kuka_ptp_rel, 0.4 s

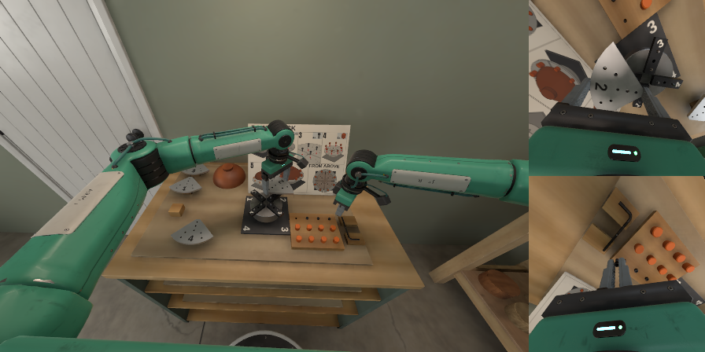R joints 99 51 -111 112 -91 74 -172, 538 -257 87, 1 0 -100, -78 63 0, 8. L joints 86 12 -88 81 86 -91 113, 621 -27 133, 0 1 -100, -70 72 1, 95. Torso joints 653. Base. Camera 141 0 602, 75 3 -67, 3 -100 0

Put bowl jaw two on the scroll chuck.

R: PTP_REL {A1 -0.01, A2 0.04, A3 -0.01, A4 -0.02, A5 0.01, A6 -0.02, A7 -0.06}
R: GRIP(0.0)
L: PTP_REL {A1 0.12, A2 -0.87, A3 -0.35, A4 -0.92, A5 0.15, A6 -0.08, A7 1.54}
L: GRIP(86.0)
